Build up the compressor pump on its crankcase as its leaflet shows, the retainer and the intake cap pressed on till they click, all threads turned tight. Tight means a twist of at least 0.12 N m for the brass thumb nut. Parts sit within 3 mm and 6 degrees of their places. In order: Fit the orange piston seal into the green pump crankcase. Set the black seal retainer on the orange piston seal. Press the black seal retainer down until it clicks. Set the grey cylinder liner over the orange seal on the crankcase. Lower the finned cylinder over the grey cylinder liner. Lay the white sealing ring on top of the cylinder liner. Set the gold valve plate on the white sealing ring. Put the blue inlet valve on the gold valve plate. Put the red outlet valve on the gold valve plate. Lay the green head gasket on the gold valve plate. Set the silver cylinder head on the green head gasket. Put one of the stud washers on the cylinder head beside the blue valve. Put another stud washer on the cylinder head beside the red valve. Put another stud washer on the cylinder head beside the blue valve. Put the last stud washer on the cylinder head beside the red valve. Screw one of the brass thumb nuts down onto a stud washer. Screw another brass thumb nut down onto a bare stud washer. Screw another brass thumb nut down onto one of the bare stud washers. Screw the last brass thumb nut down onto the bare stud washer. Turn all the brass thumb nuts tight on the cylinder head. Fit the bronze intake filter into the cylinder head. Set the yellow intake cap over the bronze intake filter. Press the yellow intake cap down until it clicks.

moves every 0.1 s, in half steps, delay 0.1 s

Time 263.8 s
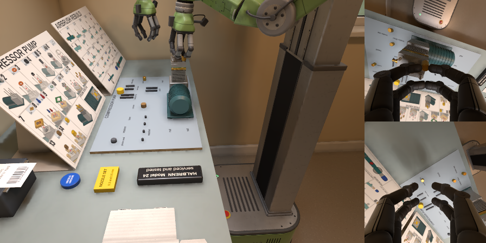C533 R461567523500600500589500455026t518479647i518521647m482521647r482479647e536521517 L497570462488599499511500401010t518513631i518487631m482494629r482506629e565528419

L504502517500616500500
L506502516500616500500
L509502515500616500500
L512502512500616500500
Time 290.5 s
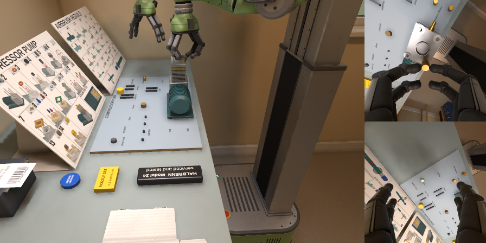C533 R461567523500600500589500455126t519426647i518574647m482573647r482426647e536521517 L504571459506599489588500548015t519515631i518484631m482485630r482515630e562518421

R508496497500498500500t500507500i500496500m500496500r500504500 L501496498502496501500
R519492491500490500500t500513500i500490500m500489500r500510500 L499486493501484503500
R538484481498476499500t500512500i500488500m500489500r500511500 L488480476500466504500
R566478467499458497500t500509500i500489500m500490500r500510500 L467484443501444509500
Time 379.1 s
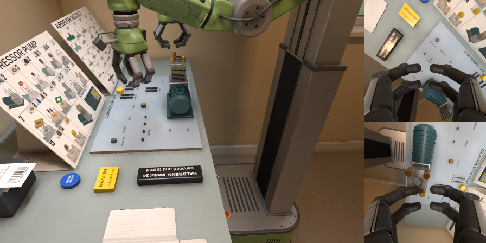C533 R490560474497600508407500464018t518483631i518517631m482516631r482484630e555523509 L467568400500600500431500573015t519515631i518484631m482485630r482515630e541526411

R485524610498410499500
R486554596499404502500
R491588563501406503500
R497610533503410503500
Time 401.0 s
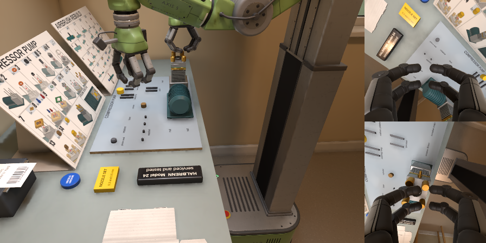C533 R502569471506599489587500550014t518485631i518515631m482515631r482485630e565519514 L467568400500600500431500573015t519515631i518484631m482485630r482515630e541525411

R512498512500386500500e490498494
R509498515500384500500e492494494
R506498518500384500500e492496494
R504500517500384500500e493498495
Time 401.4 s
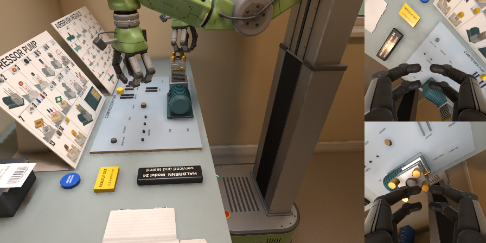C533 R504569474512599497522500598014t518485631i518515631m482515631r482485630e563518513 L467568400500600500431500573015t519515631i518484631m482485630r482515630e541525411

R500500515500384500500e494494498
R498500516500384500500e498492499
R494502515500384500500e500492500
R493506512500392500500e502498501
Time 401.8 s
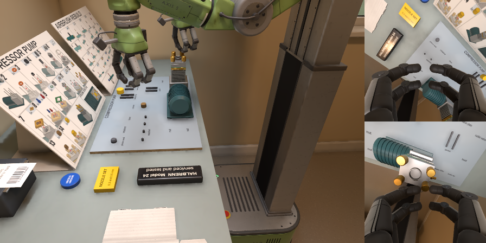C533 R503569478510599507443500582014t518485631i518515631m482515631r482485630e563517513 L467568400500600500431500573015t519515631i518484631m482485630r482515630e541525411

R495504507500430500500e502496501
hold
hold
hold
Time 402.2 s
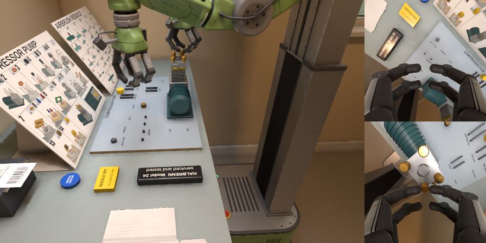C533 R502570479506599510414500552014t518485631i518515631m482515631r482485630e563516513 L467568400500600500431500573015t519515631i518484631m482485630r482515630e541525411

R502498501500502500500t500506500i500495500m500495500r500505500
R502498501500504500500
R502498501500508500500t500500499i500495499m500495500r500505500
R502500501500510500500i500499499m500495500r500505500
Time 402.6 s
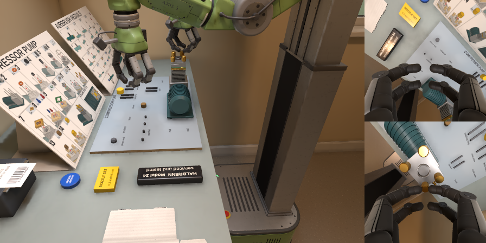C533 R502569479507599510416500554010t518487632i518513632m482510631r482490630e563516513 L468568400500600500431500573015t519515631i518484631m482485630r482515630e541525411

R504502502500516500500m500495500r500505500
R504502500500524500500m500495500r500505500
R508500497500540500500t500502500i500497499m500499499r500501499
R509498493500560500500t500504499i500494498m500496497r500503497
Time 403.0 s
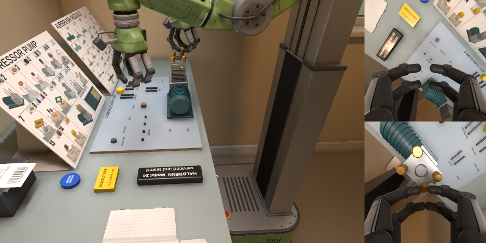C533 R502570479508599509427500569010t518486630i518513631m482507631r482493631e563517513 L467568400500600500431500573015t519515631i518484631m482485630r482515630e541525411

R510500491500586500500i500494497m500496496
R510500487500604500500t500505498i500492496m500495497r500505497e498518499
R506500485500614500500i500491496m500495497r500505497e498518499
R502500484500616500500t500505497i500490495m500494497r500506497
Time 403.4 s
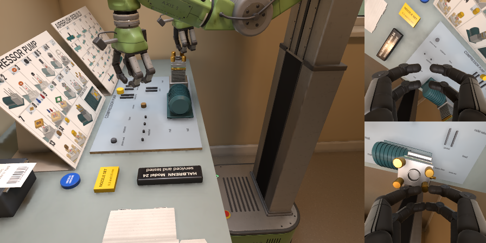C533 R504570476512599501488500599010t518487631i518513631m482506630r482494629e562521513 L467568400500600500431500573015t519515631i518484631m482485630r482515630e541526411

R501500483500618500500t500506497i500489495r500507497
R496500483500618500500m500493496e502528501 Le498498499
R493502486500616500500
R490502487500616500500
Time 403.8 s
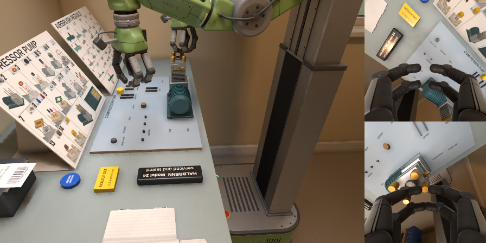C533 R503570473509599492567500574010t518487631i518513631m482506630r482494630e563527513 L467568400500600500431500573015t519515631i518484631m482485630r482515630e541526411

R489502491500616500500
R486502492500616500500
R484502496500616500500
R486502498500616500500
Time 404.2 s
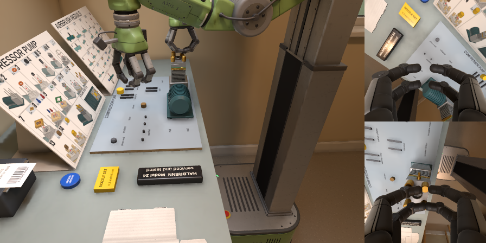C533 R500570471500599488600500500010t518487631i518513631m482506630r482494630e563534513 L467568400500600500431500573015t519515631i518484631m482485630r482515630e541526411

R484502502500616500500
R485502505499616502500
R487502510499616502500
R489502511500616500500
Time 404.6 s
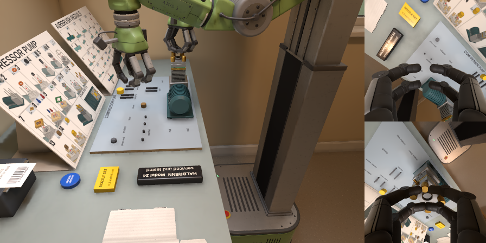C533 R497570473491599491567500426010t518487631i518513631m482506630r482494630e563539513 L468568400500600500431500573015t519515631i518484631m482485630r482515630e541526411

R492502514500618500500
R494502515500616500500e497498497
R498502516502616501500e500484500
R501502518502616501500e502476501
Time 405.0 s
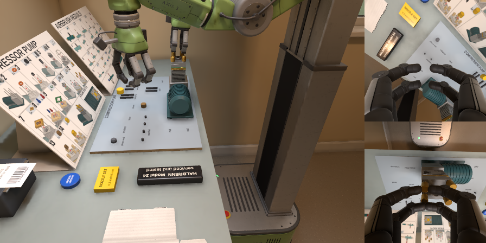C533 R495570476488599501489500401010t518487631i518512631m482506630r482494630e562538513 L467568400500600500431500573015t519515631i518484631m482485630r482515630e541525411

R506502518501616503500e502472501
R508502516499616502500e502466501
R512502514500618500500e502462501
R515502511500616500500e498462499
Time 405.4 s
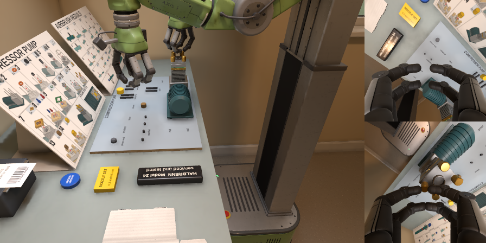C533 R497570479493599509419500442010t518487631i518512631m482506630r482494630e563532513 L467568400500600500431500573015t519515631i518484631m482485630r482515630e541525411

R517502507502616501500e496474498
R516502504502608501500e495492496
R512502503502570501500e494502498
R506502502500528500500e498502499
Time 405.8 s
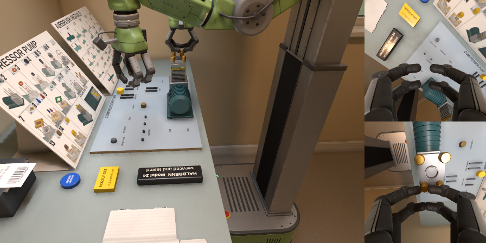C533 R500570480501599512400500509010t518487631i518512631m482506630r482494630e562528512 L467568400500600500431500573015t519515631i518484631m482485630r482515630e541525411

hold
hold
R501500503502498501500t500505497i500492496m500495497r500505497
R501498503t500502499i500497499m500498499r500502499
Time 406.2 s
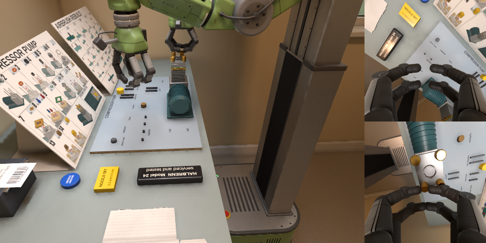C533 R500570480501599512401500512010t518487631i518512631m482506630r482494630e562528512 L467568400500600500431500573015t519515631i518484631m482485630r482515630e541525411

R501496503502494501500t500499500i500501500m500501500r500499500
R499496502500486500500t500498500
R495496502500450500500t500497500i500503500m500502500r500498500
R489498500500410500500t500497500i500504500m500506500r500494500
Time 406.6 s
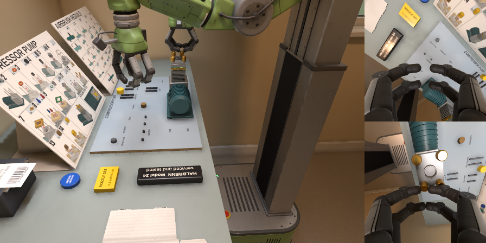C533 R499569480500599512400500496013t518485631i518513631m482508630r482493630e562528513 L467568400500600500431500573015t519515631i518484631m482485630r482515630e541525411

R487498495500388500500t500500499i500502499m500507500r500493500
R488498493500384500500
R489498489500386500500e514488508
R492500488500386500500
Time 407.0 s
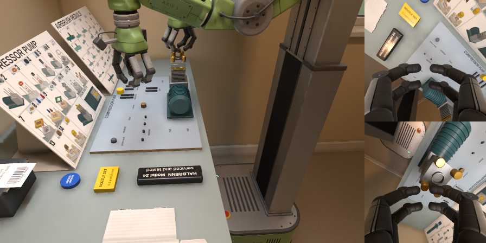C533 R496569478491599508435500424015t518485630i518515630m482514630r482486630e564527514 L467568400500600500431500573015t519515631i518484631m482485630r482515630e541525411

R495500487500386500500
R497500486500384500500
R500498485500386500500
R506500485500386500500
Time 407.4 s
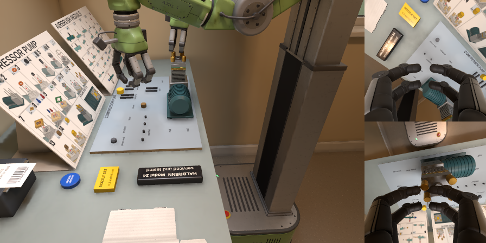C533 R495569475488599499512500401015t518485630i518515630m482514630r482486630e566525515 L467568400500600500431500573015t519515631i518484631m482485630r482515630e541525411

R508498486500386500500
R512498488500384500500e504480502
R514498488498384499500e502476501
R516500492498386499500
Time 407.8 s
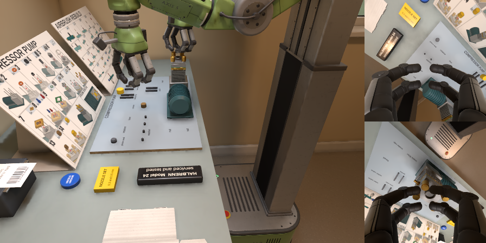C533 R497569472493599490581500442015t518485630i518515630m482515630r482486630e567521516 L467568400500600500431500573015t519515631i518484631m482485630r482515630e541525411

R517500496500386500500e495492496
R516498498500384500500e492494494
R517498501500384500500e490498494
R517498505500386500500e490496494
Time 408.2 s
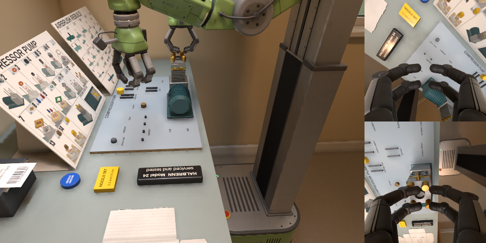C533 R500569471503599488598500521015t518485630i518515630m482515630r482486630e566519515 L467568400500600500431500573015t519515631i518484631m482485630r482515630e541525411

R517500507500386500500e492496494
R515500511500384500500e490492494
R514500514500384500500e492496494
R509498515500384500500e492494494
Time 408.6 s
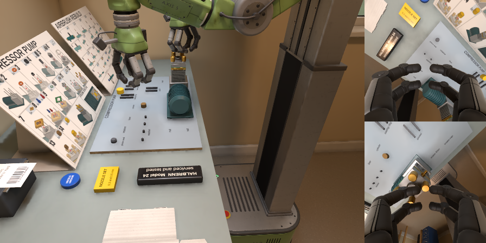C533 R503569473510599494551500586015t518485630i518515630m482515630r482486630e564518514 L467568400500600500431500573015t519515631i518484631m482485630r482515630e541525411

R506498516500384500500e492492494
R504500517500384500500e493496495
R499502517500384500500e496496498
R496500516500384500500e498492499
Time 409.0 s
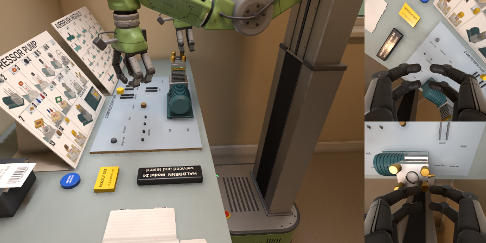C533 R504569477511599504471500596015t518485630i518515630m482515630r482486630e563517513 L467568400500600500431500573015t519515631i518484631m482485630r482515630e541525411

R494502515500384500500e500498500
R493504512500392500500
R495502507500432500500
R499500502500474500500
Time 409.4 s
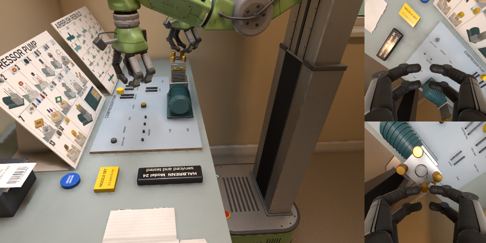C533 R502570479506599510416500554015t518485630i518515630m482515630r482486630e563516513 L467568400500600500431500573015t519515631i518484631m482485630r482515630e541525411

R502500501
R502500501500500500500
hold
Rt500503500i500498500m500498500r500502500
R502498501500502500500t500505500i500495500m500495500r500504500
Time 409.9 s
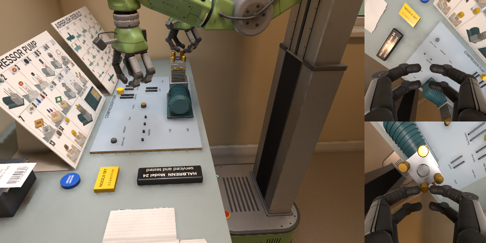C533 R502570479506599511415500552014t518485630i518515630m482514630r482486630e563516513 L467568400500600500431500573015t519515631i518484631m482485630r482515630e541525411

R502498501500504500500t500505500
R502498501500508500500t501499500i500498500m500495500r500504500
R502500501500510500500i500500499m500495500r500504500
R503502499500516500500m500495500r500504500
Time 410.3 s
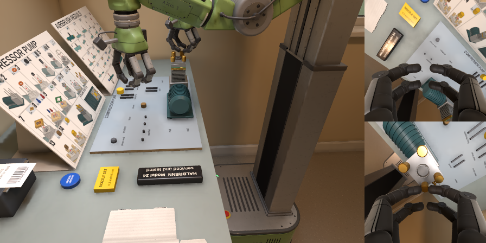C533 R502570479507599510417500556011t519486631i518513631m482509630r482491630e563516513 L468568400500600500431500573015t519515631i518484631m482485630r482515630e541525411

R505500498500524500500i500501500m500495500r500504500
R508500497500540500500t500501500i500499500m500499500r500501500
R509500495500560500500t500504499i500495499m500497498r500503498
R508500490499586502500t500505498i500493498m500495497r500505497
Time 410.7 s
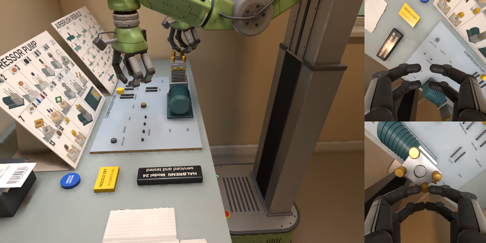C533 R503570478510599508436500577011t519486631i518513630m482506631r482492631e562518513 L467568400500600500431500573015t519515631i518484631m482485630r482515630e541525411

R510500487499604502500
R508500486500614500500t500504498i500493496m500495497r500505497e500520500
R504500484501618498500t499505498i500492496m500494497r500506497
R501500483500616500500i500491495m500494496r500507496e502520501
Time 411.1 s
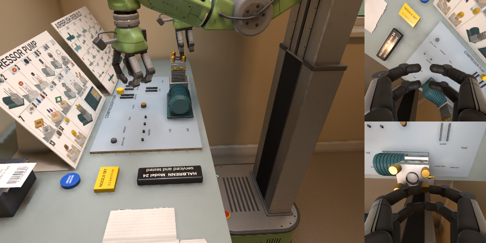C533 R504570475512599499510500599010t519487631i518513631m482505630r482493630e562522513 L467568400500600500431500573015t519515631i518484631m482485630r482515630e541526411

R498500484500616500500t500506497i500490495m500493496
R495500485500616500500
R493502486500618500500
R489502489499616502500
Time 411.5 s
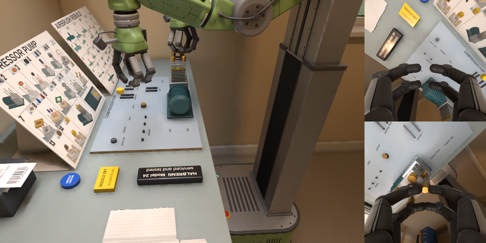C533 R502570472507599491581500559010t519488631i518513631m482505630r482493630e563529513 L467568400500600500431500573015t519515631i518484631m482485630r482515630e541526411

R487502490500616500500
R485502494500616500500
R484500498498616499500
R485502500499616502500
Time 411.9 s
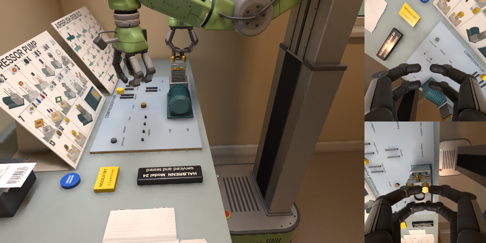C533 R499570472498599488598500479010t519488631i518513631m482505630r482493630e563535513 L468568401500600500431500573015t519515631i518484631m482485630r482515630e541526411

R485502505499616502500
R486500507500616500500
R487502510500618500500
R491502511500618500500
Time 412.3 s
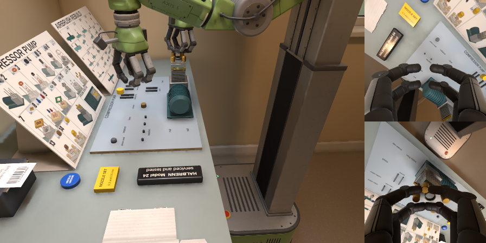C533 R496570474490599494550500413010t519487631i518513631m482505630r482493630e563539513 L468568400500600500431500573015t519515631i518484631m482485630r482515630e541526411

R492500514500616500500e495502496
R496502516502616501500e498486499
R500502515502616501500e500478500
R504502517501618503500e502472501
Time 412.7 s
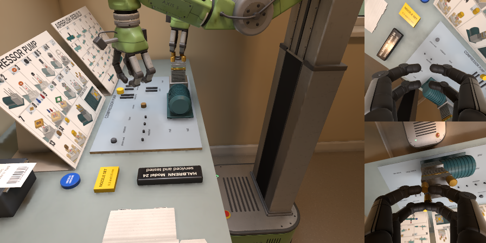C533 R496570477489599504468500405010t519487631i518513631m482505630r482493630e562537513 L468568400500600500431500573015t519515631i518484631m482485630r482515630e541525411

R506502516501618503500e502468501
R509502515502616501500e500464500
R512502512500616500500e500462500
R514502508499616502500e498468499
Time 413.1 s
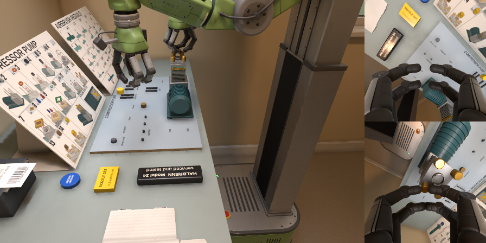C533 R498570479496599511408500461010t519487631i518513631m482505630r482493630e562530513 L468568400500600500431500573015t519515631i518484631m482485630r482515630e541525411

R515502506501608503500
R511502505502570501500
R505502504500528500500
hold
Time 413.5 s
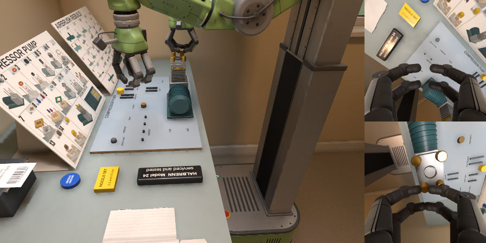C533 R500570479501599512401500512010t519487631i518512631m482505630r482493630e562528513 L467568400500600500431500573015t519515631i518484631m482485630r482515630e541525411

hold
R500500504t500504498i500492496m500495497r500506497
R500498504t500501499i500497499m500498499r500502499
R500496504503496499500t500499500i500501500m500501500r500499500
R500496504502486501500t500499500i500502500m500501500
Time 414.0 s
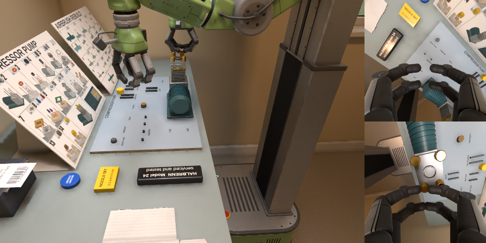C533 R500570480501599512401500511010t519486631i518512631m482506630r482493630e562528512 L467568400500600500431500573015t519515631i518484631m482485630r482515630e541525411

R495496502500448500500t500498500i500503500m500502500r500498500
R489498500500408500500t500497500i500504500m500505500r500494500
R487498495500388500500t500499500i500501500m500508500r500494500
R488498493500386500500
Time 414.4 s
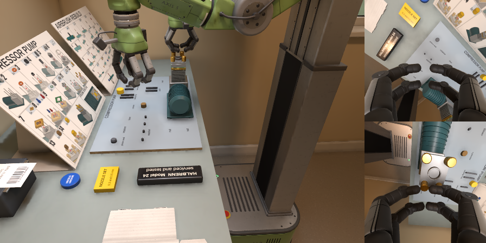C533 R497570480495599511410500457016t519484631i518515631m482510630r482488630e563527513 L467568400500600500431500573015t519515631i518484631m482485630r482515630e541525411

R489500489500386500500t500502500e512488507
R492500488500384500500
R495500487500384500500
R497498486500384500500
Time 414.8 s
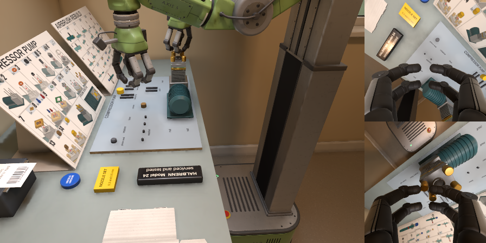C533 R495570477489599504471500404013t519485631i518515631m482515630r482486630e566525515 L467568400500600500431500573015t519515631i518484631m482485630r482515630e541525411

R502498486500386500500
R504498484500386500500
R508500486500386500500
R512500486500384500500e506480502
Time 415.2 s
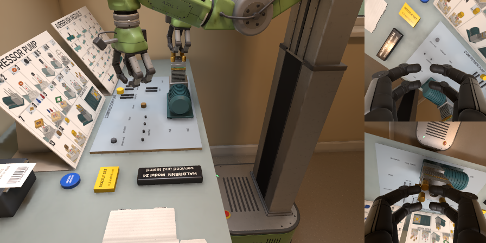C533 R496570473490599494551500414013t519485631i518515631m482515630r482486630e567523516 L467568400500600500431500573015t519515631i518484631m482485630r482515630e541525411

R514500488500384500500e504476502
R516498494500386500500e498482499
R517498496498386499500e495492496
R518498499498384499500e492500494
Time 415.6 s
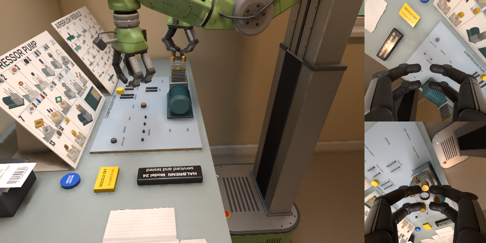C533 R499569471498599488598500479013t519485631i518515631m482515630r482486630e567520515 L467568400500600500431500573015t519515631i518484631m482485630r482515630e541525411

R517500501500384500500e492496494
R516500504500386500500e490494494
R517498507500384500500e490496494
R515500511500384500500e490500494
